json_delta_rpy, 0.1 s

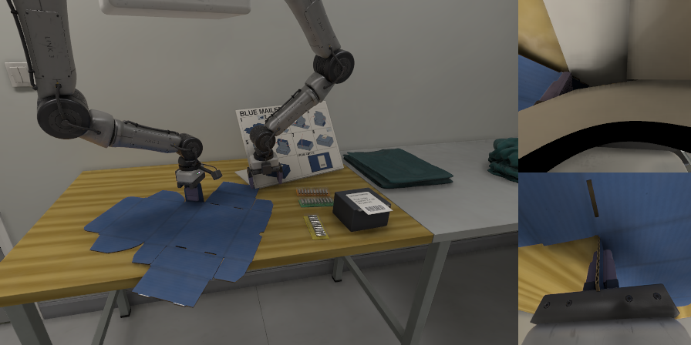R -98 21 27, 1 1 -100, 69 -72 1, 2. L -66 284 28, -8 12 -99, 36 93 9, 94. Base. Camera 739 -236 480, -78 48 -40, 52 85 -1

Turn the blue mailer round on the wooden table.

{"right": {"grip": 0.00}}
